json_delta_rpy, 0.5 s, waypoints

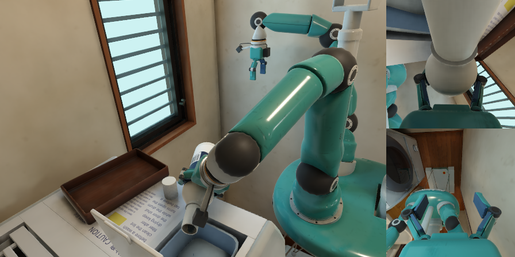R 415 -197 141, 0 0 -100, 0 -100 0, 96. L 268 484 64, 62 -27 -74, 77 39 50, 69. Camera -40 851 457, 57 -69 -44, -80 -60 -10

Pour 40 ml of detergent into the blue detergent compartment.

{"right": {"position": {"x": -0.1, "y": -0.3, "z": 0.0}}, "left": {"position": {"x": 0.2, "y": -1.0, "z": -8.3}, "rotation": {"roll": 6.4, "pitch": 3.2, "yaw": 0.1}, "grip": 0.62}}
